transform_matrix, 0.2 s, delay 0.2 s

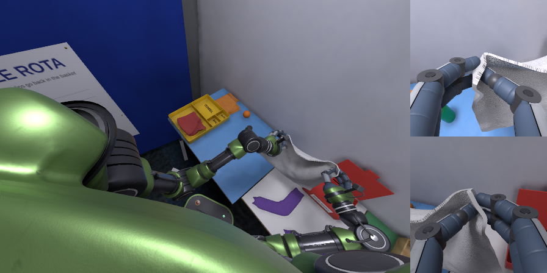R 462 -409 355, 96 -12 -26, -13 -99 0, 0, tips 0 -7 145, 12 5 147, -12 5 148. L 543 -180 357, 83 -43 -34, -53 -80 -29, 0, tips 0 6 145, 12 -6 146, -12 -7 143. Base. Camera 90 25 934, 45 21 -87, 42 -91 0
right matrix: 0.260 -0.127 0.957 0.462 -0.035 -0.992 -0.123 -0.409 0.965 -0.002 -0.262 0.355; gripper: 0.000; thumb: 0.000 -0.007 0.145; index: 0.012 0.005 0.147; middle: -0.012 0.005 0.148
left matrix: 0.145 -0.531 0.835 0.543 -0.424 -0.796 -0.433 -0.180 0.894 -0.291 -0.341 0.357; gripper: 0.000; thumb: 0.000 0.006 0.145; index: 0.012 -0.006 0.146; middle: -0.012 -0.007 0.143
base: 0.000 0.000 0.000

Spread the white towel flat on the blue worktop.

right matrix: 0.261 -0.127 0.957 0.465 -0.034 -0.992 -0.122 -0.409 0.965 -0.001 -0.263 0.354; thumb: 0.000 0.015 0.131; index: 0.012 -0.014 0.136; middle: -0.012 -0.016 0.136
left matrix: 0.149 -0.532 0.834 0.546 -0.422 -0.797 -0.433 -0.179 0.894 -0.288 -0.343 0.356; thumb: 0.000 -0.012 0.135; index: 0.012 0.013 0.137; middle: -0.012 0.002 0.139
